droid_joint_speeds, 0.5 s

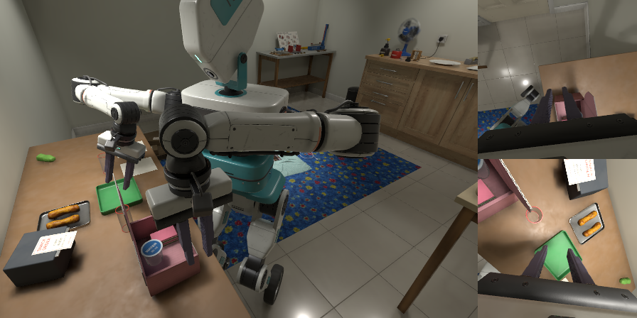R joints 112 61 -99 138 -88 104 59, 336 -292 119, 14 -30 -94, 24 -91 33, 51. L joints 117 27 -100 77 -67 98 -75, 512 151 217, 0 0 -100, 83 -56 0, 26. Torso joints 277. Base. Camera 757 350 622, -77 -36 -53, -43 90 1

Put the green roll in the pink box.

[-0.01, 0.94, -0.02, -0.09, -0.39, 0.17, -1.91, 0.58, 0.00, 0.00, 0.00, 0.00, 0.00, 0.00, 0.00, 0.80, 0.000, 0.000, 0.000, 0.000]
